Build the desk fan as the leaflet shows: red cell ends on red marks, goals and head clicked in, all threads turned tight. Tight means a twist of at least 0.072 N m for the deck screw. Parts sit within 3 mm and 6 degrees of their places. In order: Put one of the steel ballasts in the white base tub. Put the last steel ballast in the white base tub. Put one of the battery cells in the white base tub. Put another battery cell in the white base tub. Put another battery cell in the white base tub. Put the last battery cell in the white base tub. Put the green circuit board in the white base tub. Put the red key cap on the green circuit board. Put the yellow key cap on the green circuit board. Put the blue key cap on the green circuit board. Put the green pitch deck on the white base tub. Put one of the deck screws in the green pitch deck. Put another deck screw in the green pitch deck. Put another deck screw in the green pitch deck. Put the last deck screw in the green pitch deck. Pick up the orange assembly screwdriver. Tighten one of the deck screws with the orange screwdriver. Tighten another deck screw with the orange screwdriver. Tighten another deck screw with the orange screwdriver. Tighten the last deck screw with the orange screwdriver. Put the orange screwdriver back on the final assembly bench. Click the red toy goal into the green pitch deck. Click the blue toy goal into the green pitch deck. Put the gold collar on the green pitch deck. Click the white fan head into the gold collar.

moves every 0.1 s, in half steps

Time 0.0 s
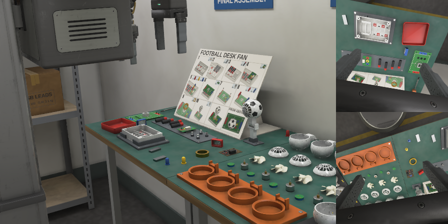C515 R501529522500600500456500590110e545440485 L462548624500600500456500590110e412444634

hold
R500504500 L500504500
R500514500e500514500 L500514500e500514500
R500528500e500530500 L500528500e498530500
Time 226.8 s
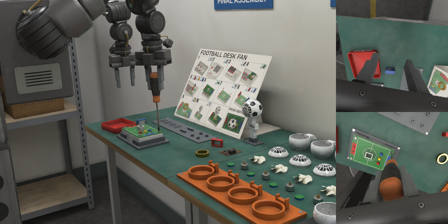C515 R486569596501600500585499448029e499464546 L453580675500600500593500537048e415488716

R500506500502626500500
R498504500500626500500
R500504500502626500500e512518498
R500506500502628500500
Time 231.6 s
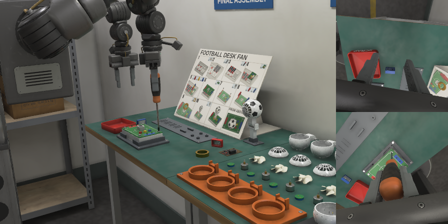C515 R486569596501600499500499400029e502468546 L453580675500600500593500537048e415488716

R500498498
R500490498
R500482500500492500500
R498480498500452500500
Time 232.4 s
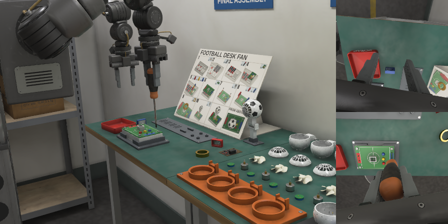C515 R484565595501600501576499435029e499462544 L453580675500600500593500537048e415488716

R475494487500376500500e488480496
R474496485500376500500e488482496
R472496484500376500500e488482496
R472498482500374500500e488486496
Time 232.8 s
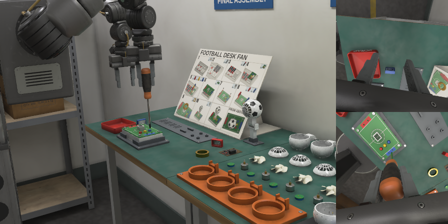C515 R478564592501600501599499516029e497458544 L453580675500600500593500537048e415488716

R472498484500376500500e490486499
R474500485500374500500e492490501
R474502485500376500500e494492501
R477504487500376500500e494496503
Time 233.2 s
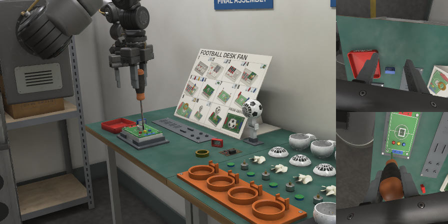C515 R473564589500600502552499586029e495456543 L453580675500600500593500537048e415488716

R481504490500376500500e496496503
R487506492500376500500e497500506
R491508495500384500500e499502506
R496506498500424500500
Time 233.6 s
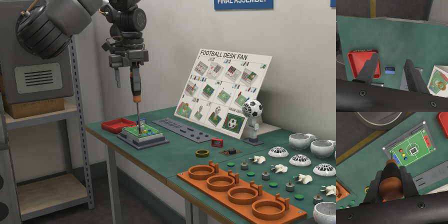C515 R470566588499600501473499596029e494456544 L453580675500600500593500537048e415488716

R498502498
R500500498500494500500
hold
hold
R500502500
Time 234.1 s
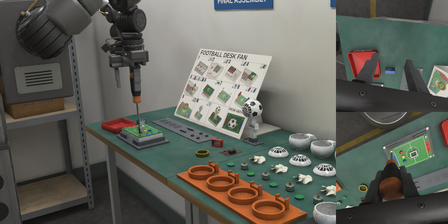C515 R470566587499600501467499594029e495456545 L453580675500600500593500537048e415488716

R500508500500502500500
R500512500
R500514500500506500500
R500510500500544500500
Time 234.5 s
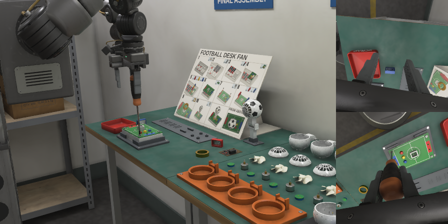C515 R470568588499600501471499596029e495458546 L453580675500600500593500537048e415488716

R500504500500588500500
R500504500500612500500e499504504
R500504500500618500500
R500504500500618500500
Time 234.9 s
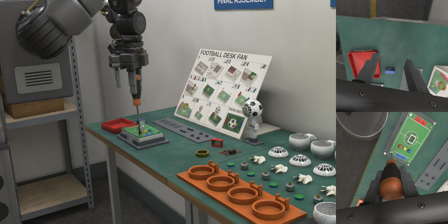C515 R470568588500600501544499590029e496458546 L453580675500600500593500537048e415488716

R500504500500620500500e499504504
R500504500500620500500
R500504498500618500500e499502504
R500504498502620500500
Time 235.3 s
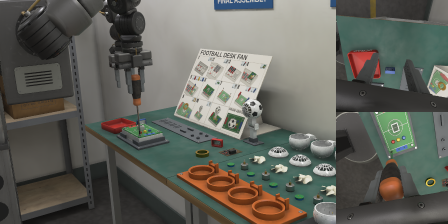C515 R470568588501600501596499529029e495458546 L453580675500600500593500537048e415488716

R500504498502622500500e499504504
R500504500500622500500
R502504500500620500500e499502506
R502504500500620500500
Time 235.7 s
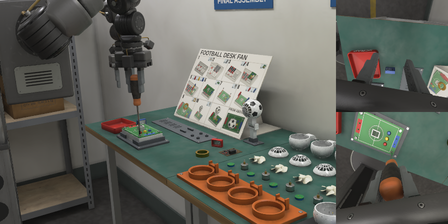C515 R471568587501600500586499449029e496459547 L453580675500600500593500537048e415488716

R500504500500620500500
R500504500500620500500e499504504
R500504500502620500500
R500504500502620500500
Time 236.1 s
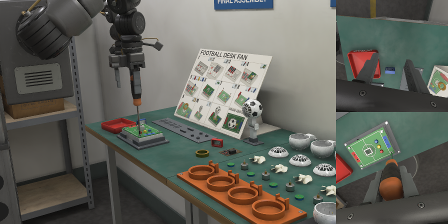C515 R470568587501600500521499402029e496459547 L453580675500600500593500537048e415488716

R500504500500618500500e501504504
R502504500500620500500
R500504500500620500500
R500504500500620498500e504506501
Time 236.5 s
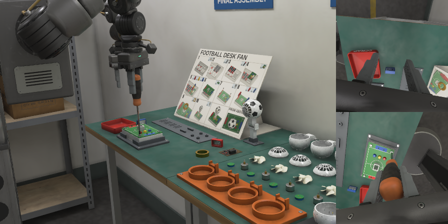C515 R470568587500600499443499418029e497460546 L453580675500600500593500537048e415488716

R500504500500620500500
R502504500500622500500e502504500
R502504500500620500500
R502504500500620500500
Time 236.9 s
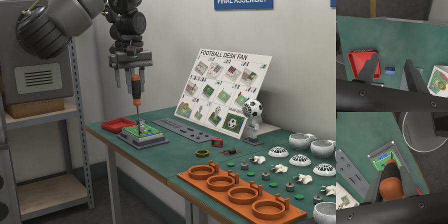C515 R470568587499600499401499486029e497461546 L453580675500600500593500537048e415488716

R500504500500612498500e504504499
R500496498500574500500
R500488498500524500500
R500488500500458500500
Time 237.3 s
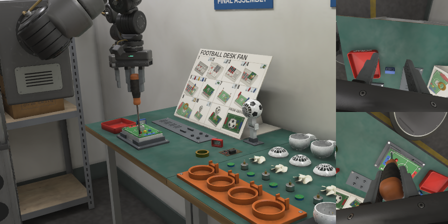C515 R470567587499600499403499524029e498461545 L453580675500600500593500537048e415488716

R500494500500408498500e492490503
R500498500500382498500
R500498500500376500500e494492503
R500500500500376500500
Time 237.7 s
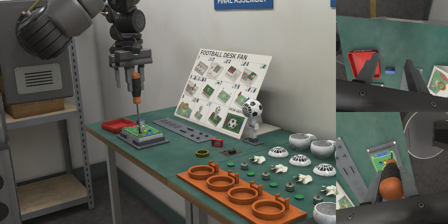C515 R470567587500600499416499446029e497459545 L453580675500600500593500537048e415488716

R502500500500376500500e494494503
R500500498500376500500
R500498500500376500500
R500498500500374498500e496494501
